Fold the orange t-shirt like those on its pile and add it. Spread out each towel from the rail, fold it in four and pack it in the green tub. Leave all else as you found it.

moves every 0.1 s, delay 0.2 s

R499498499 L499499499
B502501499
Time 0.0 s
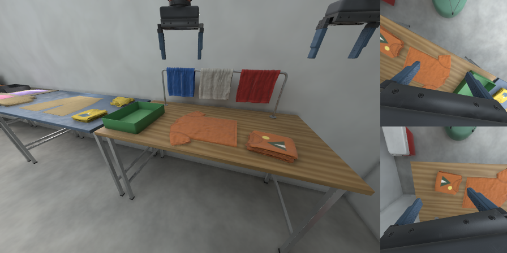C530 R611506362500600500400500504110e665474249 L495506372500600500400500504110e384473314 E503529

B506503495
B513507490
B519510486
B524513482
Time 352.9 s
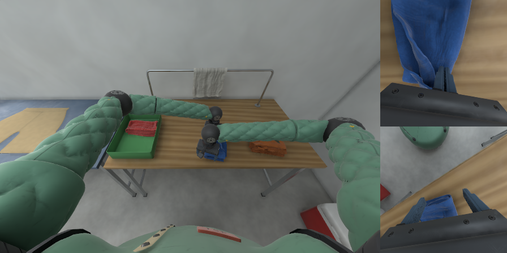C548 R526672344500600500405500531091e649596329 L540681390504600499405505532002e422586358 E500546

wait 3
L499499499
L499500499
L499501499
L499501499
hold
L499500498
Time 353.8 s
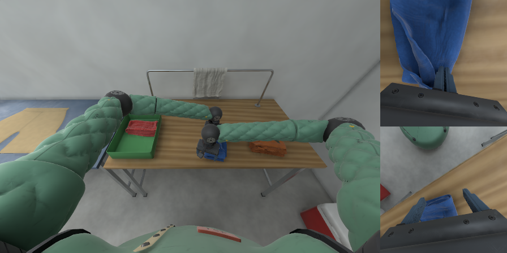C548 R526672344500600500405500531091e648596329 L540681390504600499405505532002e422587358 E500546

hold
L499500499
hold
L499500499
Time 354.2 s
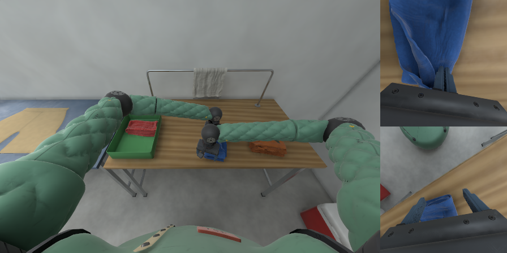C548 R526672344500600500405500531091e648596329 L540682390504600499405505532002e422587358 E500546

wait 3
L499500499500500500540
L504500497500500500540
L512499494500500500540
L518499492500500500540
L520499491500500500540
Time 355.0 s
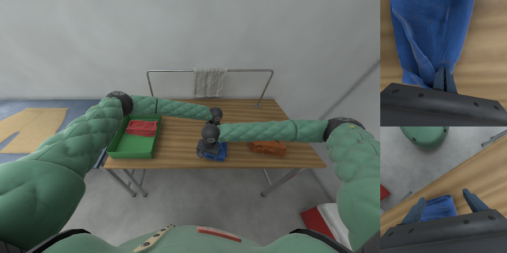C548 R526672344500600500405500531091e649596329 L542682390505600499405505532014e423587358 E500546

L517499492500500500540
L513499494500500500539
L508499496
L504500498
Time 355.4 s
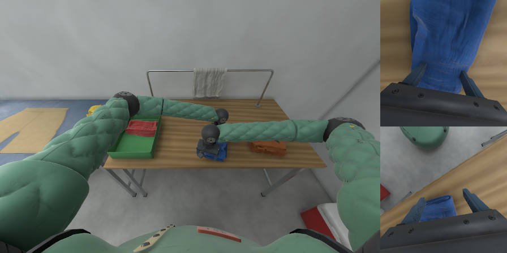C548 R526672344500600500405500531091e648596329 L550682387504600499405504532092e429588359 E500546

hold
hold
L500498498
R500499500 L500495498
R500499501 L500491499
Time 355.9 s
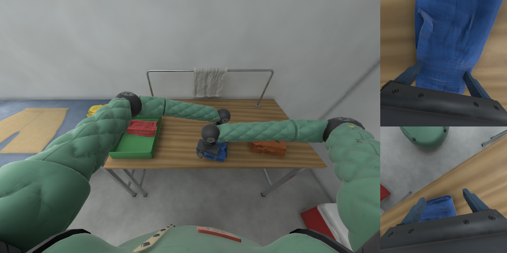C548 R526672344500600500405500531091e648596329 L551682386504600499405504532102e432588359 E500546

R500498503500499499500 L500486499
R500498504e497496504 L500484499
R500499502500499499500 L499489499
hold
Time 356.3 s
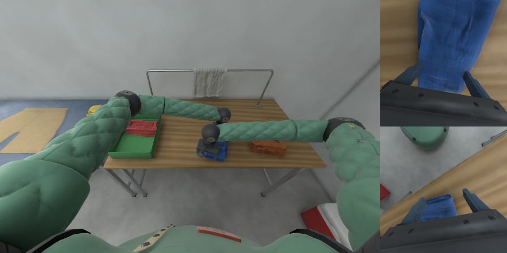C548 R526672345501600500405501531091e648595329 L551679386504600499405504532102e431587359 E500546

hold
L500498499
hold
hold
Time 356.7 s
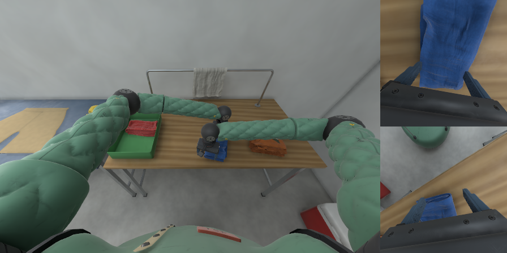C548 R527672346502600500405502530091e648594330 L551676386504600499405504532102e431585359 E500546

R500499503500500499460 L496493502500500499460
R501499507499499497460 L493487507500499499460
R501499510499499496460 L489486512500499499460
R502499511499499496468 L487489515499499498500
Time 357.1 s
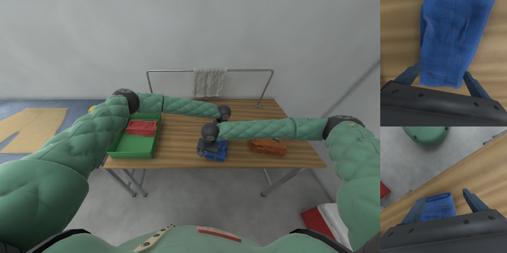C548 R527672347503600499405503530085e647594330 L551675387505600499405505532102e430585360 E500546

R503500512499499497500 L487494515499498498461
R503500511499499498500 L488498513500498498500
R503501510500499498500 L489501511500498498500
R502501508500499498500 L491502509499498498500
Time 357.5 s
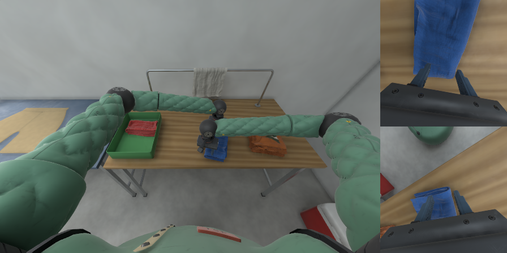C548 R529672353508600498404508528042e646593332 L546672393507600498405508529058e425583359 E500546

R501501506 L492502507
R500501504 L494502504500499499500
R500500502 L497501501
hold
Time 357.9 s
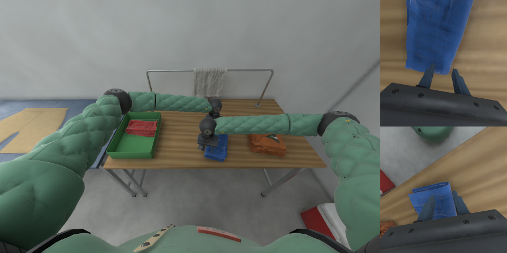C548 R530673356510599497404510527042e645592333 L542673397510599497404510527042e422585358 E500546

hold
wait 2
R499501499 L499501499
R499504500500499499500 L499503500
R499506501 L499506500
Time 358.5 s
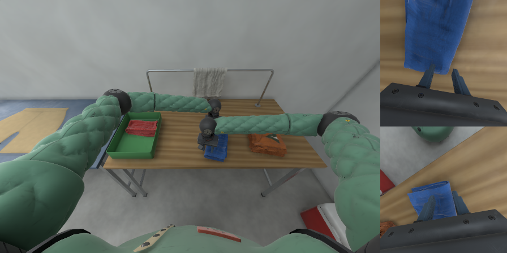C548 R530673357510600497404510527042e645592333 L542673398510599497404511527042e421585358 E500546

R500507501 L500508500
R500509501 L500509500
R500509501 L500508501
R499507501 L500506501
